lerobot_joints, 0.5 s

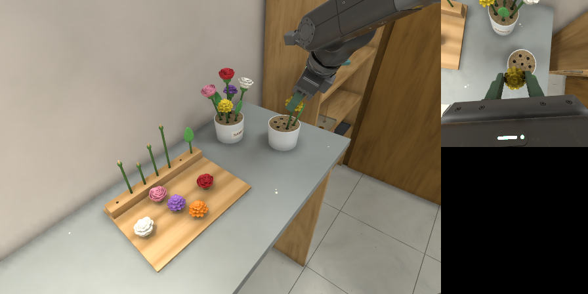R joints -12 31 91 6 30 -39, 618 64 189, 44 15 -88, 67 -71 22, 41. Torso joints 506. Camera 73 385 541, 76 -16 -63, -26 -96 -6
{"j1.pos": -11.9, "j2.pos": 31.4, "j3.pos": 91.1, "j4.pos": 6.4, "j5.pos": 30.0, "j6.pos": -39.2, "grip.pos": 37, "t1.pos": 506.1}

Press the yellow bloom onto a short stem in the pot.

{"j1.pos": -11.2, "j2.pos": 35.2, "j3.pos": 91.2, "j4.pos": 8.7, "j5.pos": 25.8, "j6.pos": -42.6, "grip.pos": 48, "t1.pos": 506.2}
